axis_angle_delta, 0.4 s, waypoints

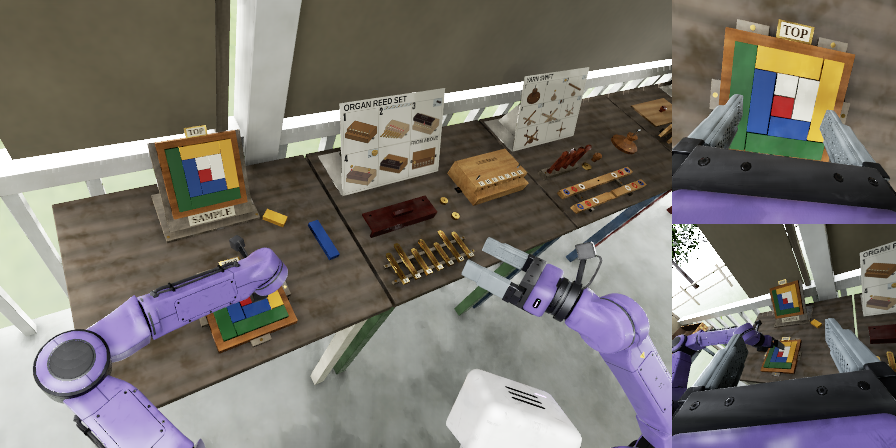R 413 -152 469, 63 73 -26, 69 -68 -24, 94. L 512 244 95, 31 15 -94, 44 -90 0, 94. Base. Camera 47 239 1003, 59 -19 -78, -2 -97 22

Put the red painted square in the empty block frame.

right position: 0.0 0.0 0.0
left position: -2.2 0.0 8.0; rotation: 0.29 0.91 0.29 0.2
base: 0.0 0.0 0.0
